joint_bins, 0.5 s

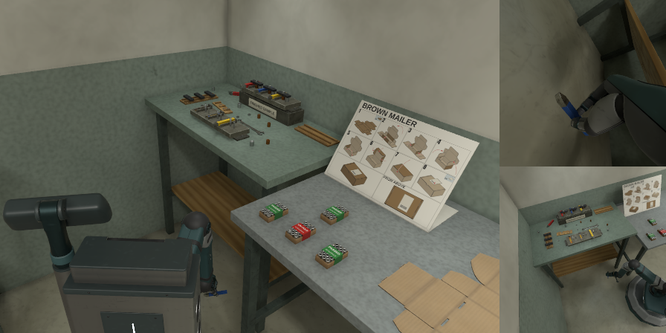R joints 13 55 120 -39 -31, 550 -121 137, 10 -34 -93, 98 19 4, 0, tips 15 36 124, 16 57 126, 7 45 63. Torso joints 36. Base. Camera -716 -226 1536, 87 -2 -50, 1 -100 4

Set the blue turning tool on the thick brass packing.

119 100 173 111 129 0 128 128 128 128 128 128 128 128 128 128 128 128 128
